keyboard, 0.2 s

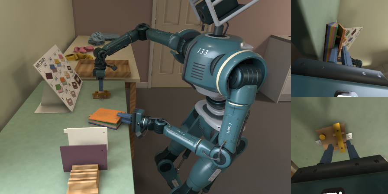R -242 541 1181, -1 100 0, 12 0 -99, 40. L -99 564 896, -95 -1 30, 0 -100 0, 13. Base. Camera 604, 2 45 89, 100 -5 0

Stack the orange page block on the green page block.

L> r1 z6
